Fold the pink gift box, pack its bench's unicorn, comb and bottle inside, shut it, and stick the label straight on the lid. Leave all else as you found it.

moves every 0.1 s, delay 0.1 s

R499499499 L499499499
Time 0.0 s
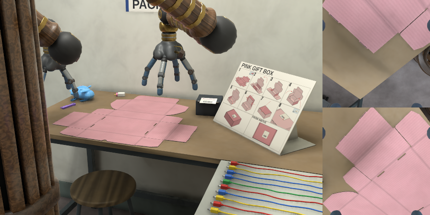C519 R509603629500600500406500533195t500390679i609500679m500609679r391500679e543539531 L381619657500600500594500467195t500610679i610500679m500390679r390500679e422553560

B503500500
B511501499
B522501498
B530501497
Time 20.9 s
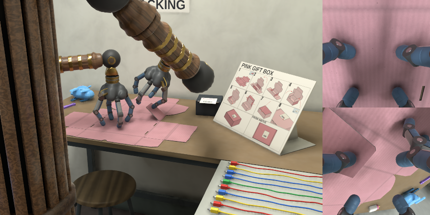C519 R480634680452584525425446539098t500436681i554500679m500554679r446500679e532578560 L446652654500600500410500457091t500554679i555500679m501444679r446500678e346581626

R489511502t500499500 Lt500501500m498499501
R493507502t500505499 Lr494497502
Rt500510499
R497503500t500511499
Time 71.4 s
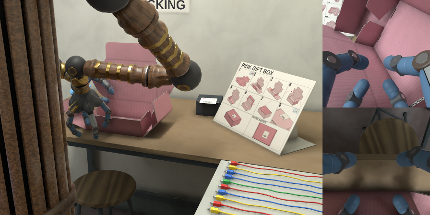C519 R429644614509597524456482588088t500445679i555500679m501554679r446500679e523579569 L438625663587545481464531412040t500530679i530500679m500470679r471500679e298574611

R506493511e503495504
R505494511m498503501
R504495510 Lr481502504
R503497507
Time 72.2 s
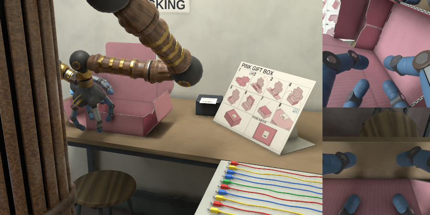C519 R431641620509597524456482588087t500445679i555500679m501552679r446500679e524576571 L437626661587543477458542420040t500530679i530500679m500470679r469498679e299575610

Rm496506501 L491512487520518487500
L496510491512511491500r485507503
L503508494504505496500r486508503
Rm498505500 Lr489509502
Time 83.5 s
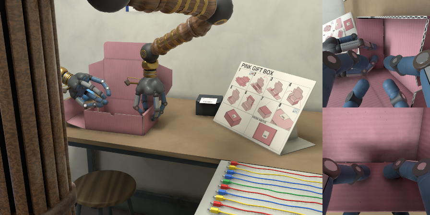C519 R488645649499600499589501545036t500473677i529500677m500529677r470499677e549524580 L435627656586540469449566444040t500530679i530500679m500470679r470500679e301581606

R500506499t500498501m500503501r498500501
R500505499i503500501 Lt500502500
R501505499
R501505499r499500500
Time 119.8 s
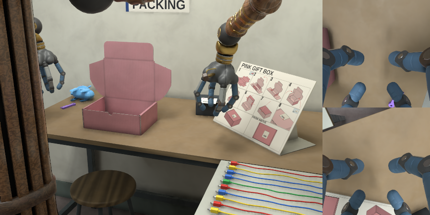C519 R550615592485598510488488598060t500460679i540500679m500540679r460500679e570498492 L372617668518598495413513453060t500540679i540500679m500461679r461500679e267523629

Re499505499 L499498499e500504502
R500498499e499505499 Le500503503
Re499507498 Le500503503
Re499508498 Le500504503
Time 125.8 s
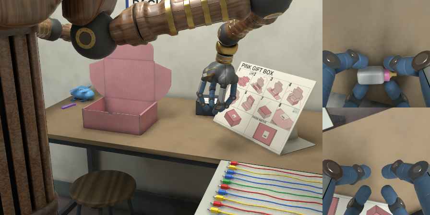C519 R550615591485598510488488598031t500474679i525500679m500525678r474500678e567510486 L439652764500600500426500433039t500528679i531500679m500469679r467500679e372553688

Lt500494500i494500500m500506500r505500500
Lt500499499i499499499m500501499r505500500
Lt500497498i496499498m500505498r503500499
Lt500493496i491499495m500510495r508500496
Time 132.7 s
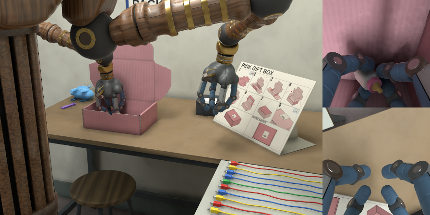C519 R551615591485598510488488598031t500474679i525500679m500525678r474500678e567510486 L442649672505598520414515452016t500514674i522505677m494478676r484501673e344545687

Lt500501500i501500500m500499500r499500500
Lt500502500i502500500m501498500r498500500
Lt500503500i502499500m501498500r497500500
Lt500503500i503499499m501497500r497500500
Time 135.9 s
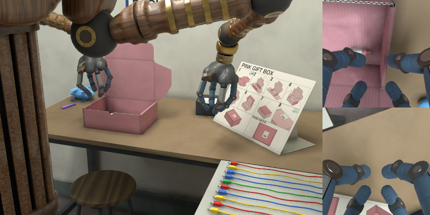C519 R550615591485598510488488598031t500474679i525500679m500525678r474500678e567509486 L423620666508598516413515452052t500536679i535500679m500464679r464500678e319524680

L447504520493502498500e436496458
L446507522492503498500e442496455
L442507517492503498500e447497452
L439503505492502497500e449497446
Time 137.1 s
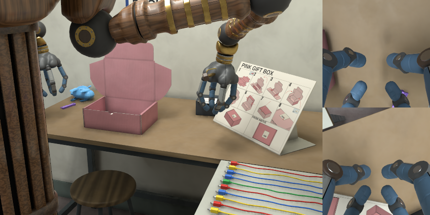C519 R550615592485598510488488598031t500474679i525500679m500525678r474500678e567509487 L374621670517598494411513456052t500536679i535500679m500464679r464500678e270520636

R498499498 L499498497
R499499498
L500499498
hold
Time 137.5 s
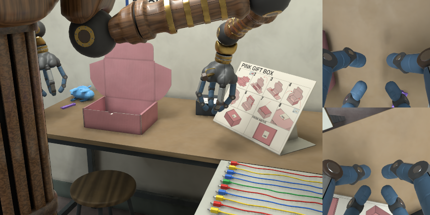C519 R550615591485598510488488598031t500474679i525500679m500525678r474500678e567509486 L374621669517598494411513456052t500536679i535500679m500464679r464500678e270520635

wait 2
Lt500506503i510500503m500494502r491500504
Lt500523506i540500507m500474506r468500508
Lt500545506i573500500m500459506r423500498
Lt500561499i591500481m500445500r414500485
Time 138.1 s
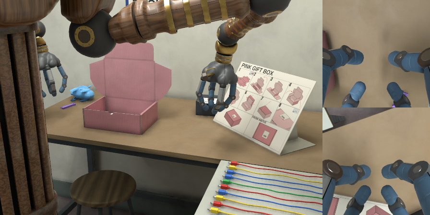C519 R550615591485598510488488598031t500474679i525500679m500525678r474500678e567509486 L374621669517598494411513456068t500544682i548500683m500456682r454500683e270520635

Lt500543497i571500474m500462498r434500479
Lt500528494m500465493r468500484
Lt500512496i517500487r480500487
Lr485500489
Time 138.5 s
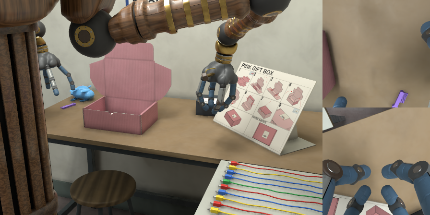C519 R550615591485598510488488598031t500474679i525500679m500525678r474500678e567509486 L374621669517598494411513456180t500603682i640500663m500403683r369500668e270520635

Lt500503498
Lt500498500m500500499
L498499502500498501500t500489500m500506500
L496499506500494501500t500486500m500512500
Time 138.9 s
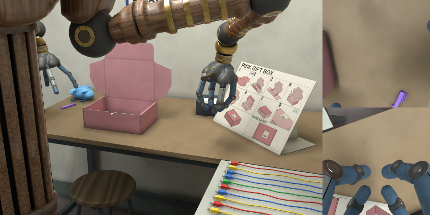C519 R550615591485598510488488598031t500474679i525500679m500525678r474500678e567509486 L374621669517598494411513456195t500609679i646500658m500391679r356500659e270520635

L495500508500492501500m500512500
L495500509500492501500t500494500m500511500
L495500509500492501500t500496500m500511500
L494500509500492501500t500496500m500511500
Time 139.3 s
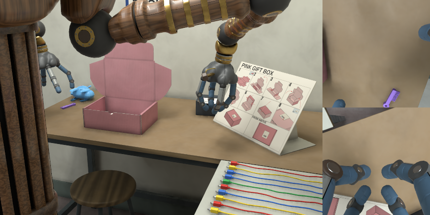C519 R550615591485598510488488598031t500474679i525500679m500525678r474500678e567509486 L372621673516599495416511447170t500595679i646500658m500405679r356500659e270520635

L494500508500492501500t500494500m500511500
L495500508500492501500t500493500m500511500
L495500509500493501500t500492500m500512500
L495500509500493501500t500492500m500512500
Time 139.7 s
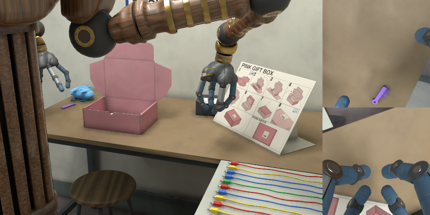C519 R550615591485598510488488598031t500474679i525500679m500525678r474500678e567509486 L369622677515599497423509437150t500588679i646500658m500418679r356500659e270520635

L496500508500492501500t500492500m500512500e503498504
L497501508500492501500t500492500m500512500e503498505
L497501509500492501500t500492500m500512500e503499505
L497501509500492501500t500492500m500512500
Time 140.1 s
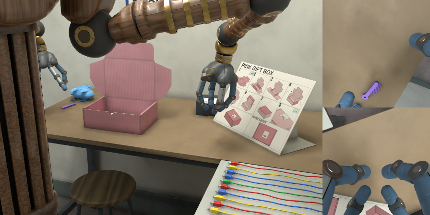C519 R550615591485598510488488598031t500474679i525500679m500525678r474500678e567509486 L368622681514599498431508428125t500578679i646500658m500433679r356500659e270520636

L498501508500492501500t500491500m500512500
L499501508500492501500t500489500m500512500
L499502508500492501500t500488500m500513498
L499502508500493501500t500488500m500513493
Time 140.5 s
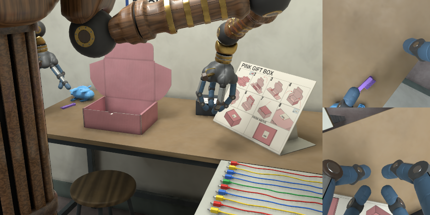C519 R550615591485598510488488598031t500474679i525500679m500525678r474500678e567509486 L367623686512599499440507420100t500566679i646500658m500447679r356500659e272520638

L500502508500493501500t500487500m500512489
L501503509500492501500t500487499m500511486
L501503508500492501500t500487494m500510491
L501502508500492501500t500487489m500504495
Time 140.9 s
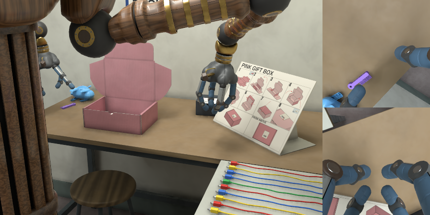C519 R550615591485598510488488598031t500474679i525500679m500525678r474500678e567509486 L367624690511599500450505414067t500550679i646500658m500463668r356500659e273521641

L502502508500492501500t500490488m500504499e506500509
L503503508500492500500t500489489e508500510
L502503508500492501500t500495499i499500500m500504498r499500499e506502509
L502503508500493501500t500504504i500500499m500501499e508504510
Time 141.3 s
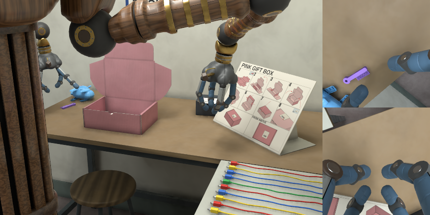C519 R550615591485598510488488598031t500474679i525500679m500525678r474500678e567509486 L367626694510600500461504408046t500535666i646500658m500469663r356500659e275522644

L503504508500493501500t500503501i501500499r498500498
L503504508500492501500t500498496r498500498
L503503508500492501500t500494495
L504504508500492501500t500499498i499500501
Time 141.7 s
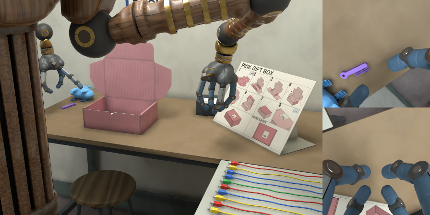C519 R550615591485598510488488598031t500474679i525500679m500525678r474500678e567509486 L368628698508600501472503404045t500535666i647500657m500470662r356500660e278523647

L504504508500492501500t500499498i497500503m500504498r499500499
L504504508500492501500t500499499i499500500m500500501r497500497
L504503508500493501500t500500499i499500500m500502499r497500497
L504503508500492501500t500502500i500500499m500498501
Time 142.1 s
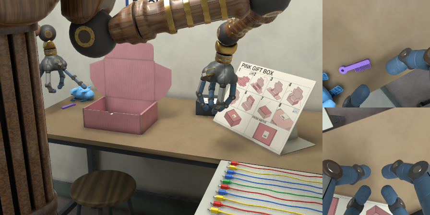C519 R550615591485598510488488598031t500474679i525500679m500525678r474500678e567509486 L370630702506600501484502401040t500532663i646500658m500472662r358500661e281525651

L504504507500492501500t500498501i505500496r495500496e509502510
L504504507500492500500i505500496e510502510
L504504508500492500500r497500497
L504504508500492501500t500499500
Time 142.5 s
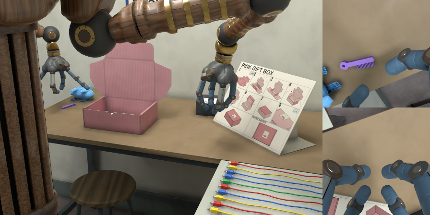C519 R550615591485598510488488598031t500474679i525500679m500525678r474500678e567509486 L372632706505600501496501400040t500530663i643500660m500471662r355500658e284526655

L504503508500493501500i501500499
L504503508500493501500
L504504508500492501500
L504504508500492501500
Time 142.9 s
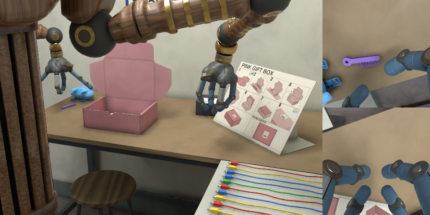C519 R550615591485598510488488598031t500474679i525500679m500525678r474500678e567509486 L373634710504600501508501400039t500529663i646500658m500470662r354500657e287528658

L504504508500492501500
L504504508500492501500
L505504508500493501500
L504503508500492501500
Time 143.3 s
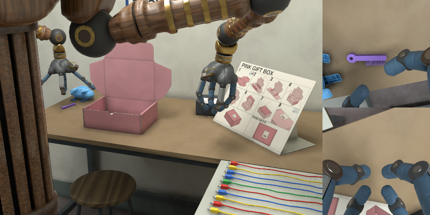C519 R550615591485598510488488598031t500474679i525500679m500525678r474500678e567509486 L375637714502600501520500402039t500529663i646500658m500470662r354500657e291530661

L504503508500492501500e511503509
L504504508500493501500e511502509
L502502505500495501500
hold
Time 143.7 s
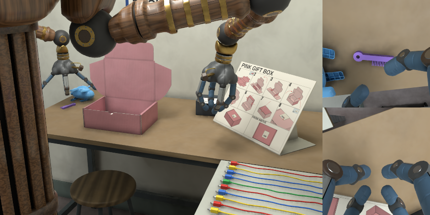C519 R550615591485598510488488598031t500474679i525500679m500525678r474500678e567509486 L377639718500600500531500405039t500529663i646500658m500470662r354500657e295532665

hold
hold
L500499499
hold
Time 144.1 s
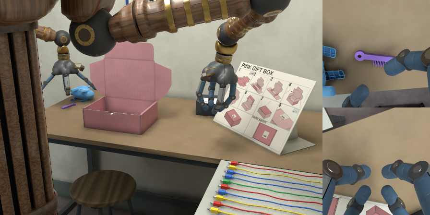C519 R550615591485598510488488598031t500474679i525500679m500525678r474500678e567509486 L377639719500600500533500406039t500529663i646500658m500470662r354500657e295532665

hold
L501500500
hold
hold
L500501499500499500500
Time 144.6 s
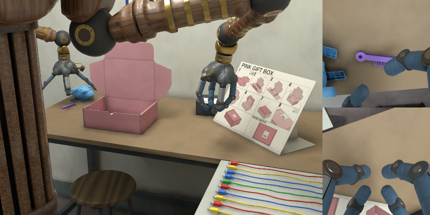C519 R550615591485598510488488598031t500474679i525500679m500525678r474500678e567509486 L377639719500600500533500406039t500529663i646500658m500470662r354500657e296532666

L502515500500495500500
L504529501500491500500
L503532501500493500500
L501527500
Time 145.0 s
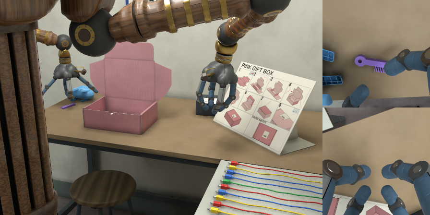C519 R550615591485598510488488598031t500474679i525500679m500525678r474500678e567509486 L378646720500600500540500408039t500529663i646500658m500470662r354500657e297537667

L500520499
L500515498501500499500
hold
L499502499
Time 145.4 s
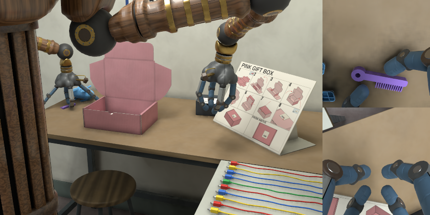C519 R550615591485598510488488598031t500474679i525500679m500525678r474500678e567509486 L379656720500600500542500409039t500529663i646500658m500470662r354500657e298544667

L500499499
hold
hold
hold
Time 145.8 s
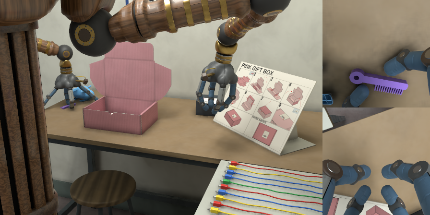C519 R550615591485598510488488598031t500474679i525500679m500525678r474500678e567509486 L379657720500600500542500409039t500529663i646500658m500470662r354500657e298545667

hold
L499498499
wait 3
Lt500495500m500505501
hold
Lt500495500m500505500
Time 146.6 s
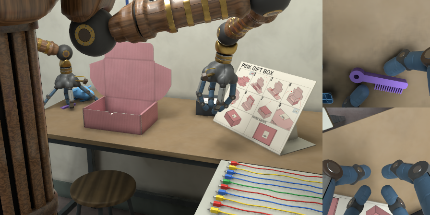C519 R550615591485598510488488598031t500474679i525500679m500525678r474500678e567509486 L378657720500600500542500409038t500528663i646500658m500471663r354500657e298545667

Lt500495499m500506499
Lt500495500m500506500
Lt500495500m500505500
Lt500495500m500505500
